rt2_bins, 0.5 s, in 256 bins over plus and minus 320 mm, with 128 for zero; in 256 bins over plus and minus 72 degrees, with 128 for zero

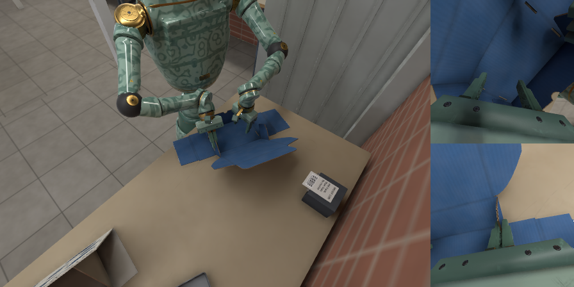R 446 -132 64, 62 -12 -77, -18 -98 0, 2. L 427 31 71, -4 -2 -100, -98 -17 5, 65. Base. Camera 917 -411 836, -50 30 -81, 54 84 -2

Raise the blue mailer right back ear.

0 128 128 128 128 128 128 255 142 145 145 144 132 198 141 128 128 128
